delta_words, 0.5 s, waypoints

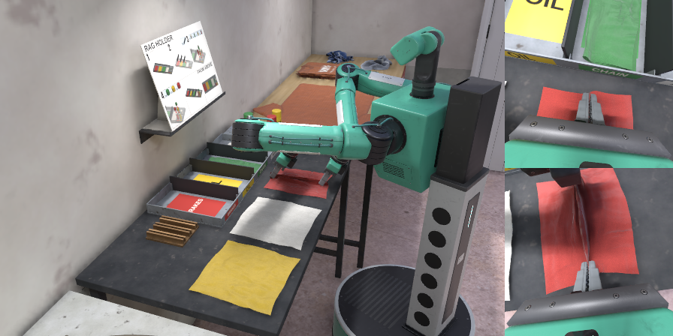R 247 901 1559, -43 89 17, 36 -1 93, 3. L 59 901 1628, -46 87 18, 36 0 93, 3. Base. Camera 922, -1 47 88, 100 3 0

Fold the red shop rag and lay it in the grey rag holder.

R right 1 up 53 near 1 tipaway 0 open 2 L right 1 up 52 away 1 tipaway 0 open 1 B500500500
